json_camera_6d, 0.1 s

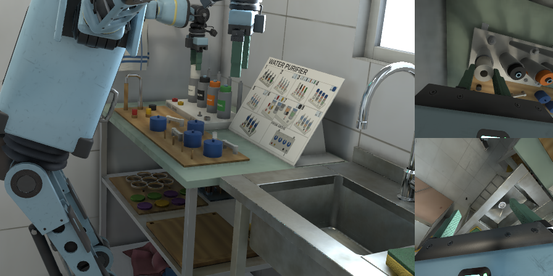R 69 -153 1199, -7 96 28, 19 -27 95, 110. L -47 -291 2261, -5 96 29, 44 28 -85, 39. Base. Camera 543, 6 -96 -28
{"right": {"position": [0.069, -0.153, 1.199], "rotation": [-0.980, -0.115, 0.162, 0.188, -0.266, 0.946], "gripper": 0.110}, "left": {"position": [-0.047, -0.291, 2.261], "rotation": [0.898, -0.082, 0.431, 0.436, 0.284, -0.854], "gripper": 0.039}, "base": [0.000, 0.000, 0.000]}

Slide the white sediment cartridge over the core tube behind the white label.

{"right": {"position": [0.069, -0.153, 1.199], "rotation": [-0.980, -0.115, 0.162, 0.188, -0.266, 0.946], "gripper": 0.110}, "left": {"position": [-0.048, -0.270, 2.267], "rotation": [0.899, -0.086, 0.430, 0.436, 0.288, -0.853], "gripper": 0.000}, "base": [0.000, 0.000, 0.000]}
